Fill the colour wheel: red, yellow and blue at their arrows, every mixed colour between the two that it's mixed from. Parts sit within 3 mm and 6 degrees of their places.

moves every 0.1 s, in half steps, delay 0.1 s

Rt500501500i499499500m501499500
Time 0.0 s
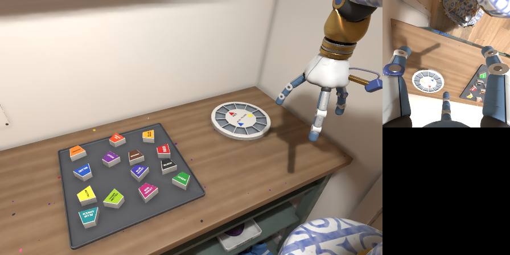C539 R572586372500600500403500475142t500418647i571541647m429541647e587491298

Rt500500499i497498500m503498500
Rt500504501i485492505m515492505
Rt500505501i485492504m515492504
Rt500506502i485492504m515492504
Rt500505501i485491502m515491502
Rt500505501i485491502m515491502
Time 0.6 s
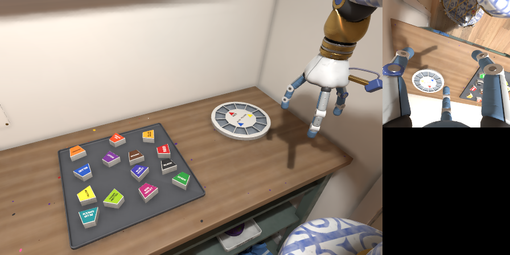C539 R572586372500600500403500475114t500425648i552530652m448530652e587491298

Rt500504501i485491501m515491501
Rt500505500i485491499m515491499
Rt500505500i485491499m515491499
Rt500505500i486492498m514492498
Rt500507500i486492497m514492497
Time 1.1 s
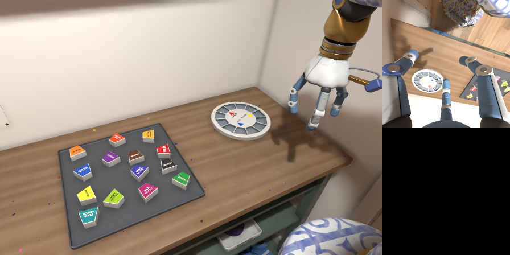C539 R572586372500600500403500475078t500432649i531518652m469518652e587491298

Rt500508499i486492496m514492496
Rt500508499i488493496m512493496
Rt500509498 B501504502
Rt500507499 B504513508
B508525515
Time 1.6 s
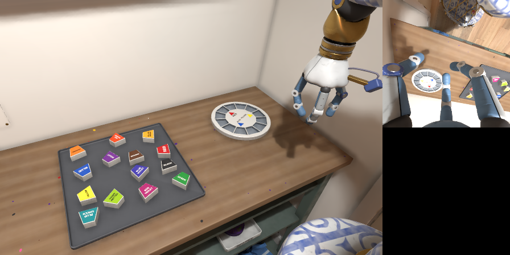C539 R571586372500600500403500475043t500445647i514508647m486508647e587491298

B512538522
B515548528
B517554532
B518557534
B517558535
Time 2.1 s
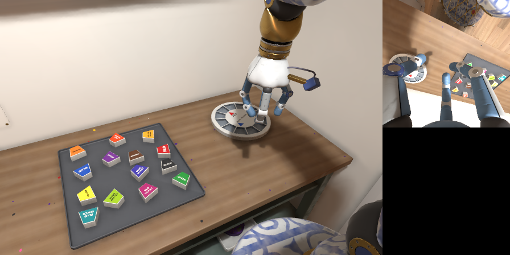C539 R532586369500600500407500464040t500447647i514508647m486508647e555491298

B516555533
B515549530
B513541525
B510531518
B506518510
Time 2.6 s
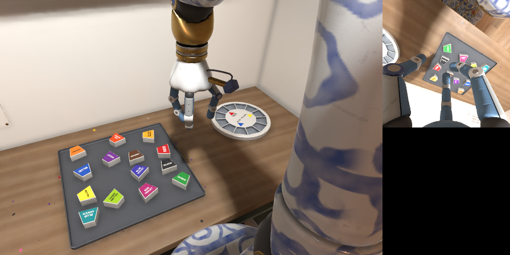C539 R498586363500600500411500455040t500447647i513508647m486508647e530491295

hold
hold
hold
hold
hold
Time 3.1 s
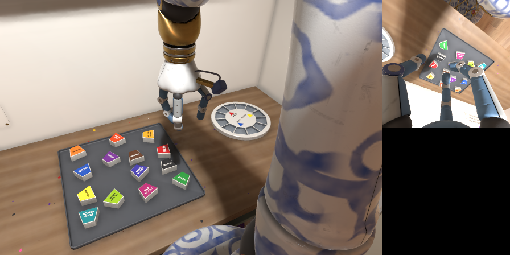C539 R494586363500600500411500454040t500447647i514508647m486508647e525491294

hold
hold
R490504502
R477512507
R456522515
R437530521500502500500
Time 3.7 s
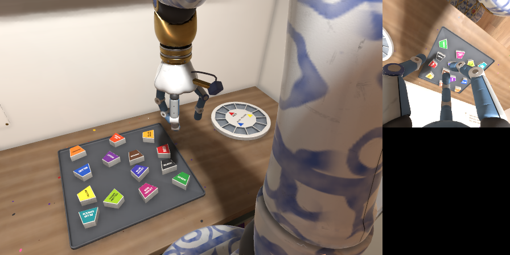C539 R491588364500600500411500454040t500447647i513508647m487508647e523491298

R419538525
R408544527502502500500
R402548530
R400548531500502502500
R400548531500504502500
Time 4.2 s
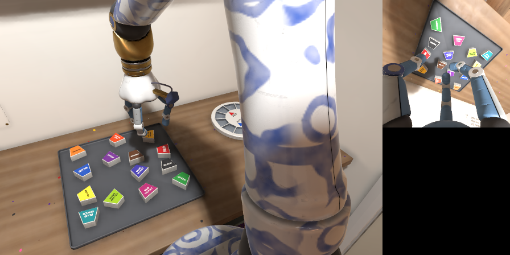C539 R470598370501600500410501456040t500447647i513508647m487508647e512497311

R402548530
R402548530502502502500
R400548531
R400548531502502502500
R400548531
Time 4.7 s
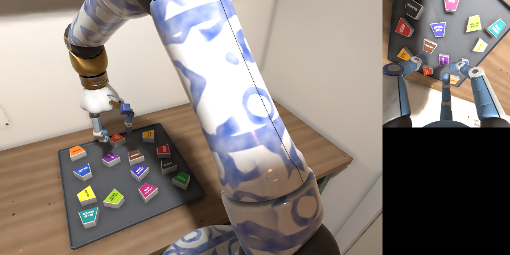C539 R443612377501600499409500458040t500447647i513508647m487508647e494511326

R400548531502502502500
R402548530
R410542529502502502500
R421538524
R440532518
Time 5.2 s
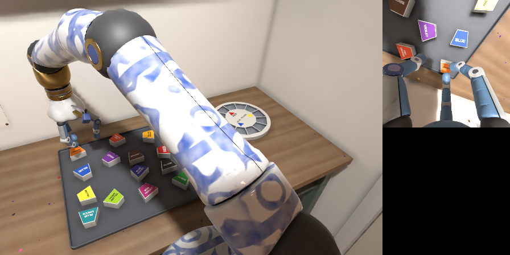C539 R417624385501600499409501460040t500447647i513508647m487508647e476536335

R458526513
R475518509
R487514505
R495508503
R498506502
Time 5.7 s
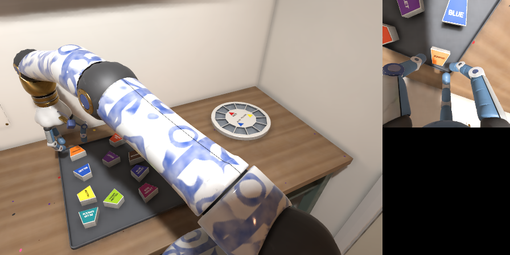C539 R407631388501600500408500460040t500447647i513508647m487508647e469553337

hold
hold
hold
hold
R504506497500502500500
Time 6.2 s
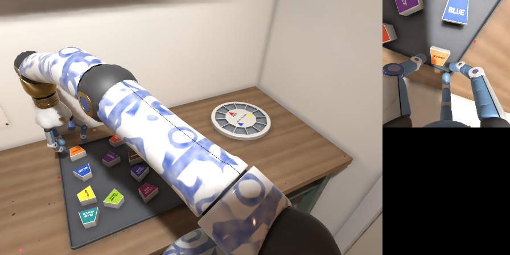C539 R407632388500600500408500460040t500447647i513508647m487508647e468554337

R507512496
R505514497500502500500
R502516500
R500520500
R500522500
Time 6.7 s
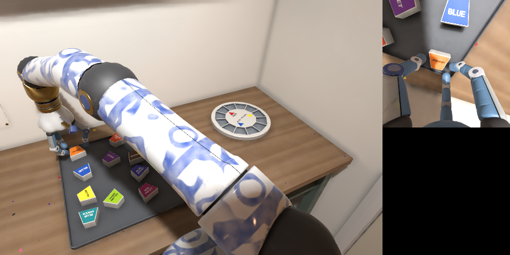C539 R408636388500600500408500461040t500447647i513508647m487508647e469554337

R500518500
R500512500
R500506500
hold
hold
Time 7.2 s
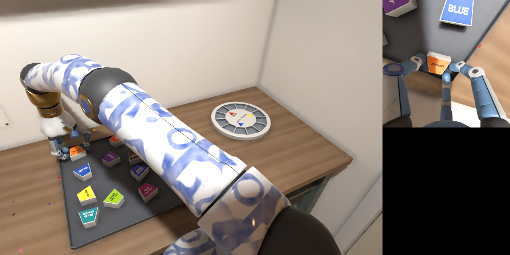C539 R408639388500600500408500461040t500447647i513508647m487508647e468556337

R502500500t500511499i496498500m504498500
Rt500512499
Rt500511500
Rt500510500i497497500m503498500
Rt500510500i498496500m503497500
Rt500510499i498494500m503496500
Ri499492500m502495500
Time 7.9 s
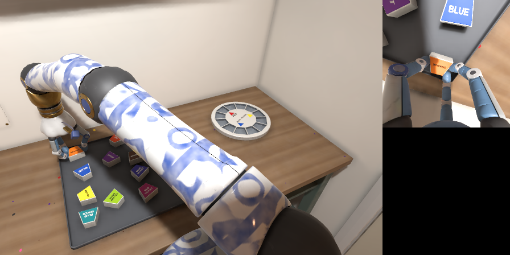C539 R408639388500600500408500461030t500457647i511508648m490507648e468555337

Ri498491498m503493498
Ri495489496m505491496
R500502500
hold
hold
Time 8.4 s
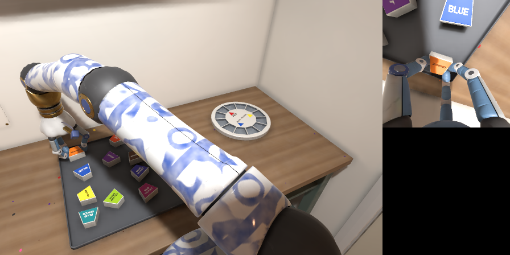C539 R408639388500600500408500461028t500456648i510506649m490505648e468555337

R500486500
R500470500
R502456500
R504454501500504500500
R516464507500514500500
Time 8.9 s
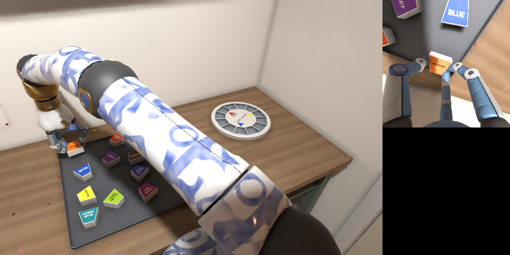C539 R408631388500600500407500462028t500456648i510506649m491505648e469551337

R527474513500526500500
R545486521500542500500
R563494528500558500500
R579496535500574500500
R592498542500586500500
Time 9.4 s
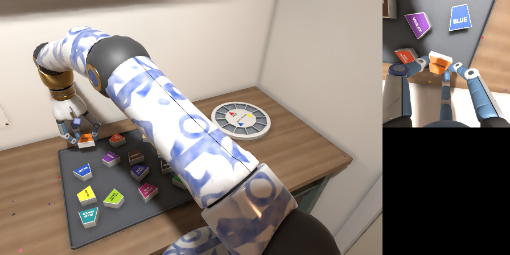C539 R419628393500600500400500499028t500456648i510506649m491505648e474543338

R597498543500592500500
R597498543500592500500e528472507
R597498543500592500500
R595500544500592500500
R597498543500592498500
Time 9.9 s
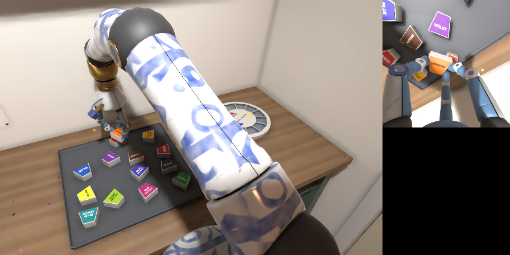C539 R445628405500600499434500575028t500456648i510506649m491504648e483534340

R595498544500590498500
R595500544500590500500
R597500543500592500500
R597500543500592500500
R597498543500590500500
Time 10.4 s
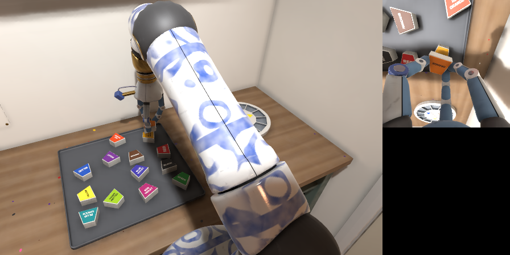C539 R471628417499600499514501599028t500456648i510506649m491504648e491533345

R597498543500590500500
R594500542502590500500
R594500542502592500500
R595500544500592500500
R595498544500592500500
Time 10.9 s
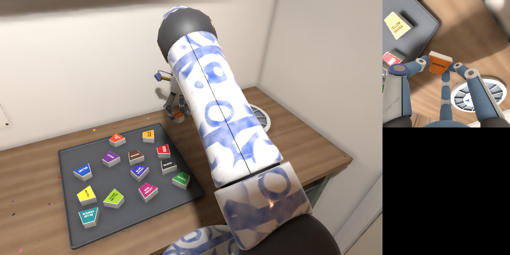C539 R499628430498600499588502547028t500456648i510506649m491504648e501538353

R594500542502590500500
R585500538502582500500
R574500534502570500500
R556500525502554500500
R540502518502538500500
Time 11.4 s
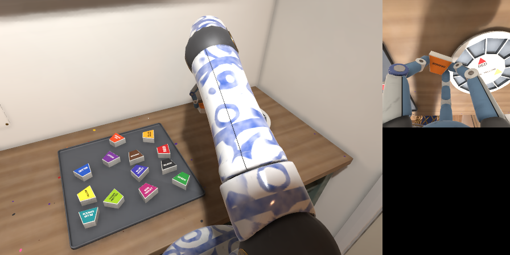C539 R519628439498600501598502483028t500456648i510506649m491504648e510545359

R522504510502522500500
R511506506502512500500
hold
R500502500
R500502500
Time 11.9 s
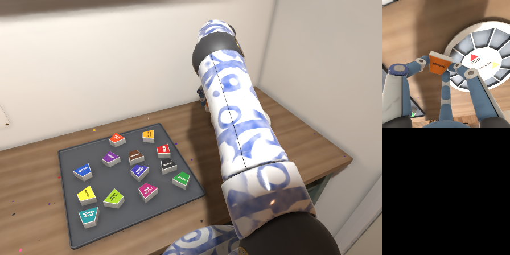C539 R524629442499600502594502467028t500456648i510506649m491504648e513548361

hold
hold
hold
R500498500498500502500 B500497500
B500488500
R502500500500500500500 B500475499
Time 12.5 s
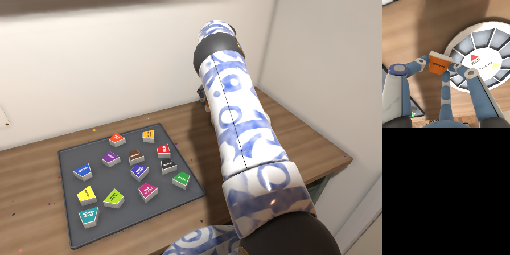C539 R525629442498600501595503468028t500456648i510506649m491504648e514549362

B500464499
B500456499
B500453499
B500453498
B500458498
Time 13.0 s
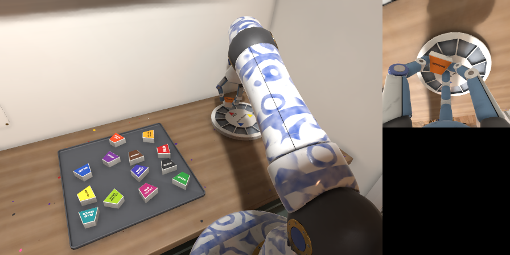C539 R545630452498600502594502467028t500456648i510506649m491504648e531549371

B500466499
B500477500
B500489500
hold
hold
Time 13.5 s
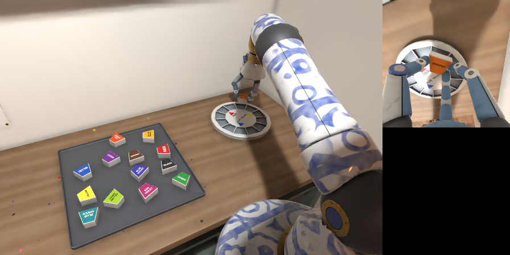C539 R557630458498600502594503467028t500456648i510506649m491504648e546549378

hold
hold
hold
hold
R498510502500498498500
R496522503
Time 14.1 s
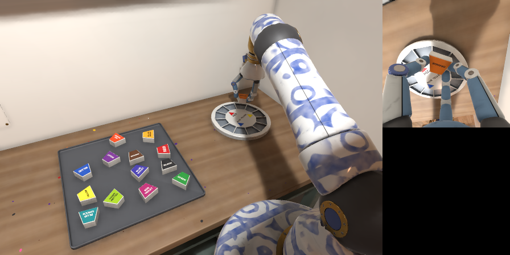C539 R557629458498600502594502467028t500456648i510506649m491504648e546549378

R496524503
R498516502
R500514500
R500516500
R500514500
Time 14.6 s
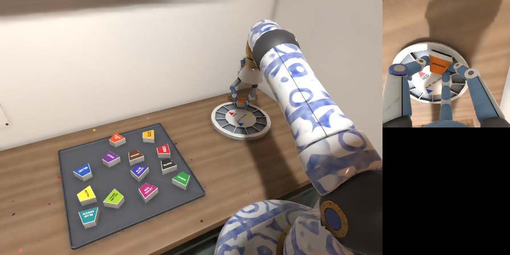C539 R556635458499600501595501468028t500456648i510506649m491504648e546553379

R502510500
R502510500
R500510500
R500506500
hold
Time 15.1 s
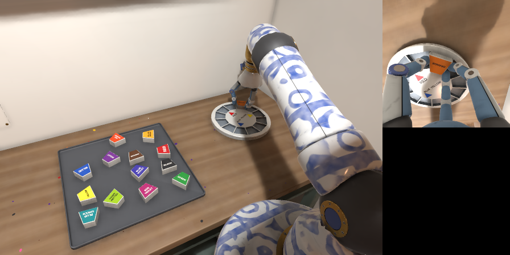C539 R556638458499600501595502468028t500456648i510506649m491504648e546554379

hold
hold
Rt500487500i503502500m496502500
Rt500486500
Rt500486500i503503500
Rt500492499i503502500m497502501
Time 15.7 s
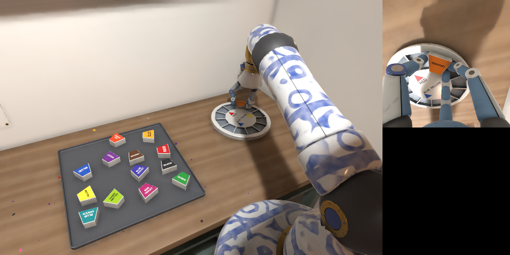C539 R556638458499600502595501468036t500447648i511506649m489505648e546554379

R500500500t500500499i504502499m499501500
Rt500504499i502501499
Rt500506500i500500499m500501499
Ri499499499
Rt500503500m500501499
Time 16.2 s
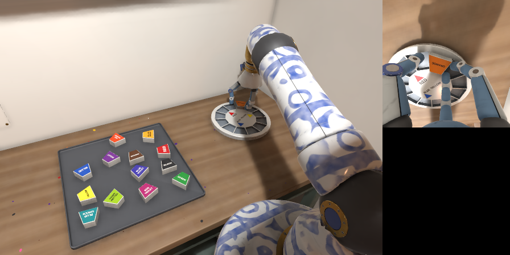C539 R556638458499600502595502468042t500444647i515509648m487507648e546554379

hold
hold
R502488500
R502474498
R493468493500498500500
R477470486500496500500
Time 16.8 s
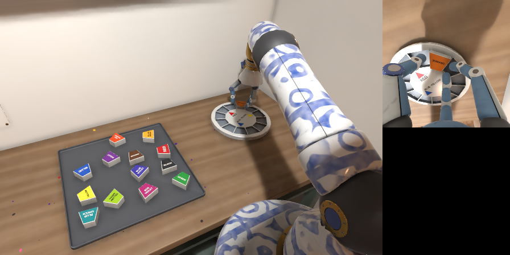C539 R556634458499600502595502468040t500447647i514508647m487508647e545551378

R452478475498492498500
R431484463498490498500
R410492451500486500500
R397496444500484500500
R388498439498482500500
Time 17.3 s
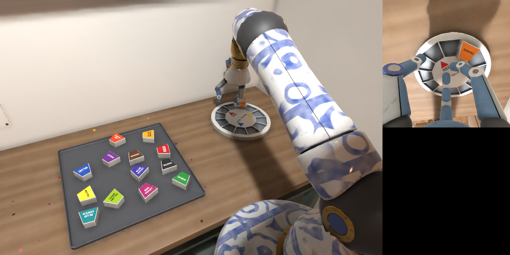C539 R539631448499600501597501477040t500447647i514508647m487508647e535542372

R386500440498482500500
R388500441500482500500
R390500441500482500500
R388500441498482500500
R388498441498482498500e448496456
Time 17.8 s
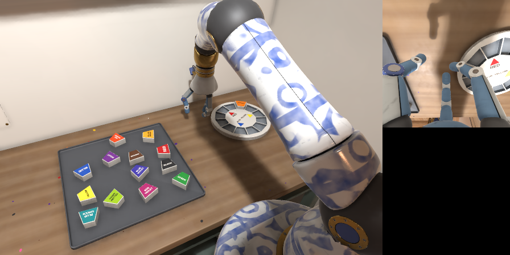C539 R506631430499600501600501496040t500447647i514508647m487508647e516533357

R389500439498482498500e448500454
R390500441498482500500
R401500447500484500500
R415500454500486500500
R434502465500490500500
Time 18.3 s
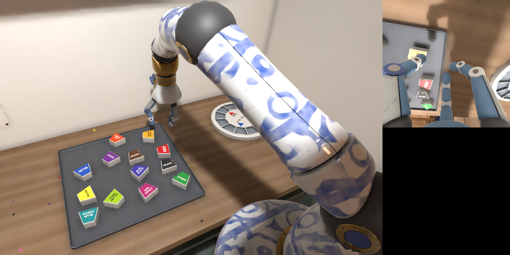C539 R480631416501600501599499510040t500447647i514508647m487508647e506533347

R452506475498492502500
R472508485
R487508495500498500500
R496508499
R500506500
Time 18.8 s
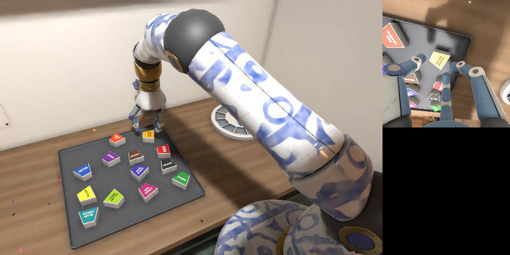C539 R471633411500600500599500515040t500447647i514508647m487508647e502535344

hold
R500500500
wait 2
R500508500
R500518502
R500522502
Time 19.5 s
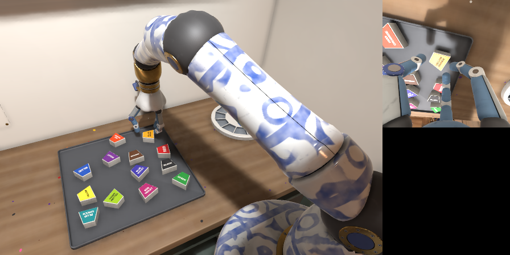C539 R471634411500600500599500515040t500447647i514508647m487508647e502536344

R502522500
R502520500
R500514500
hold
hold
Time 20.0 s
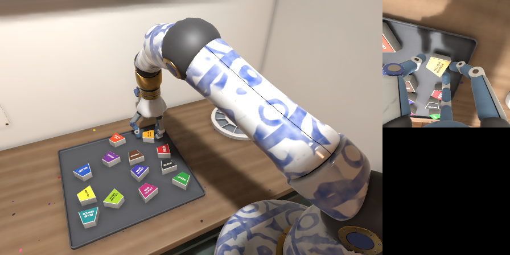C539 R471639412500600500599500515040t500447647i514508647m487508647e501539346

hold
Rt500512499i496498500m504498500
hold
Rt500511500
Rt500509500i496498500m503497500
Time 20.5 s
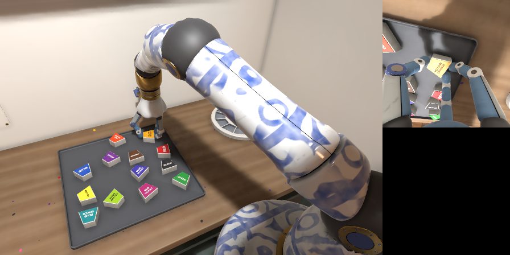C539 R471639412500600500599500515031t500456646i512507647m489507647e501539346

Rt500509500i497497500
Rt500510499i498496500m502496500
Ri498494499m502494499
Ri497492498m503492498
Ri496490497m504490497
hold
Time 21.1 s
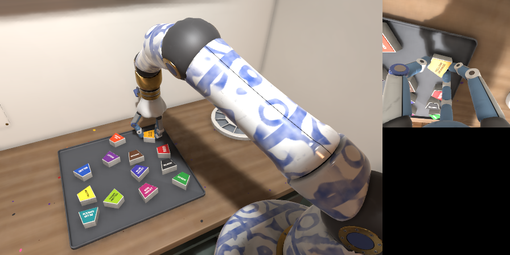C539 R471639412500600500599500515029t500457648i510507649m490507649e501538346

hold
R500488500
R500474500
R502462500
R504458501
R514466507500498500500
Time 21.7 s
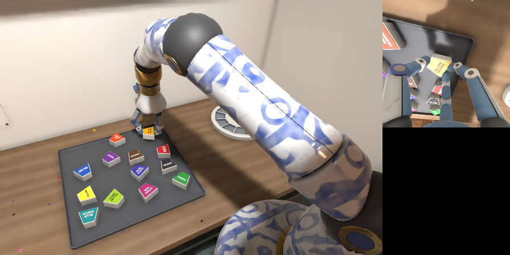C539 R471633412500600500599500515029t500456648i510505649m490505649e502535344

R528478515500494500500
R548488525500488500500
R566494533500484500500
R584498542498482500500
R596500550498478500500
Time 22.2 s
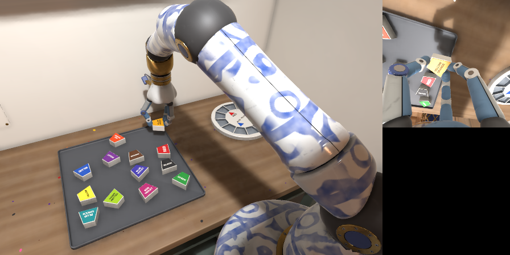C539 R481629417500600500597500523029t500456648i510505649m490505649e507531347

R603500552500476500500
R604500550502476500500
R602498550500478500500
R601498553500478498500
R601500553500476498500
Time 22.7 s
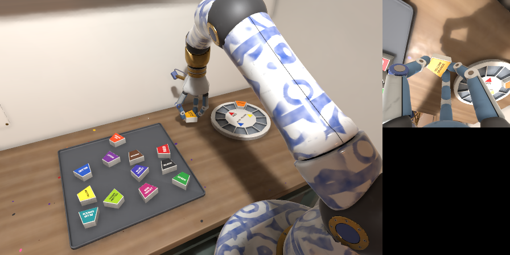C539 R510629432499600500589501545029t500456648i510505649m490505649e523531360

R602500550500476500500
R602500550502476500500
R602500550502476500500
R600500551500478500500
R600500551500478500500
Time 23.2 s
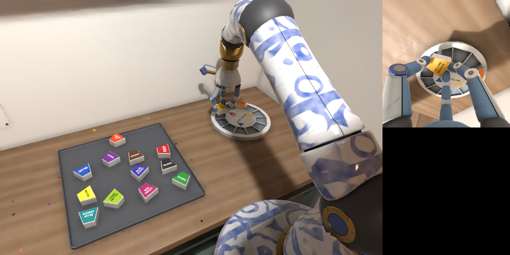C539 R535629445500600500578500562029t500456648i510505649m490505649e536535369

R592500549502478498500
R582498542502480498500
R566500533500484500500
R552504526500488500500
R534506517502492500500
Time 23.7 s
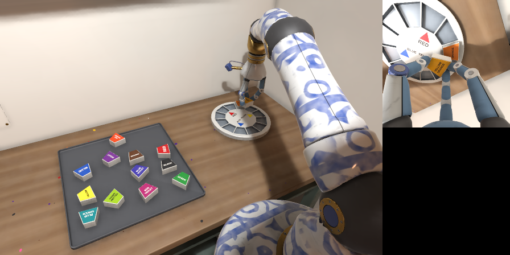C539 R559629457500600500565500576029t500456648i510505649m490505649e552547378

R520506510
R511506506500498500500
R505508503
R500508502
R500506500
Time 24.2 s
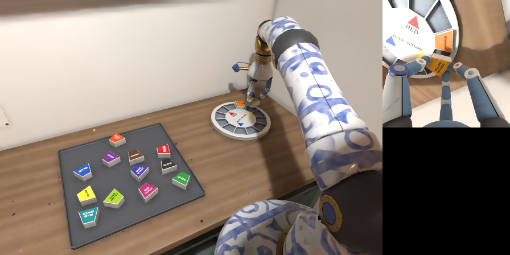C539 R564631460500600500562500578029t500456648i510505649m490505649e556552380

hold
hold
hold
R498506500
R496514501
R498518500
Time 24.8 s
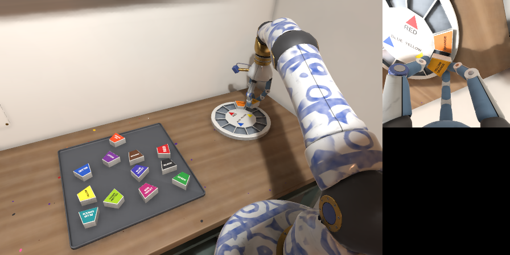C539 R564632460500600500562500578029t500456648i510505649m490505649e556553380

R500514500
R500512500
R500510500
R500512500
R500512500
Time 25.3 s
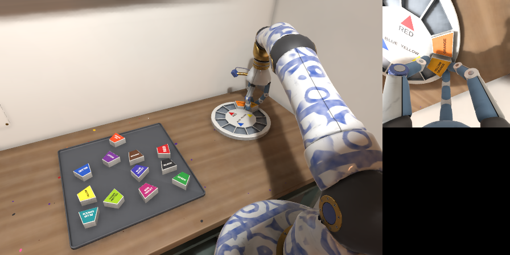C539 R564636460500600500562500578029t500456648i510505649m490505649e556555381

hold
hold
hold
hold
Rt500487500i503503500m497503500
Rt500486500
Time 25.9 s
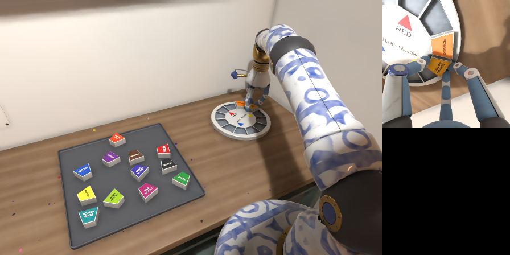C539 R564638460500600500562500578029t500456648i510505649m490505649e556556381

Rt500486500i503504500m497504500
Rt500493499i503503500m497503500
Rt500501499i503501500m497502500
Rt500505499i501500499m498500499
Rt500506499m500499498
